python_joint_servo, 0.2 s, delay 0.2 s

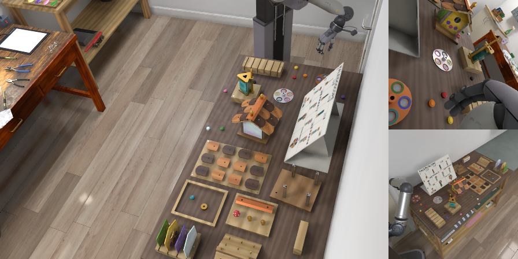R joints 139 26 30 97 -64 -91 147, 470 -221 147, -1 4 -100, -30 -95 -3, 28, tips 12 19 105, 20 60 105, 6 59 105, -8 34 56. Torso joints 738. Base. Camera 1417 -1561 1527, -56 30 -77, 61 78 -13
arm.servo_j([2.428, 0.446, 0.528, 1.691, -1.121, -1.585, 2.565])
arm.gripper.move(0.028)
arm.move_thumb(0.012, 0.019, 0.105)
arm.move_index(0.020, 0.060, 0.105)
arm.move_middle(0.006, 0.059, 0.105)
arm.move_ring(-0.008, 0.034, 0.056)
torso.move(0.738)
base.move(0.000, 0.000, 0.000)

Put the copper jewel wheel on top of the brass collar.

arm.servo_j([2.034, 0.344, 0.486, 1.103, -0.927, -1.690, 2.743])
arm.move_thumb(0.013, 0.019, 0.105)
